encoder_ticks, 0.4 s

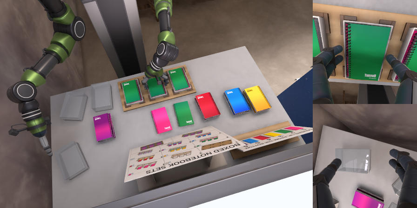R joints 32 -12 112 34 -55 111, 468 -421 160, 31 -29 -91, -91 -37 -19, 102, tips 0 -60 146, 12 59 147, -12 59 146. L joints -13 -29 111 40 -73 92, 274 109 45, 6 0 -100, -1 -100 0, 92, tips 0 55 146, 12 -54 147, -12 -54 147. Torso joints 760. Base. Camera 755 26 881, -40 6 -91, 27 96 -6
2417,1909,3326,2429,1419,3310,102,0,-60,146,12,59,147,-12,59,146,1903,1718,3305,2508,1221,3090,92,0,55,146,12,-54,147,-12,-54,147,760,0,0,2048

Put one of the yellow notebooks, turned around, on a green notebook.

2417,1909,3326,2429,1419,3310,102,0,-60,145,12,59,147,-12,60,146,1934,1722,3404,2454,1063,3019,97,0,58,146,12,-57,147,-12,-57,147,760,0,0,2048
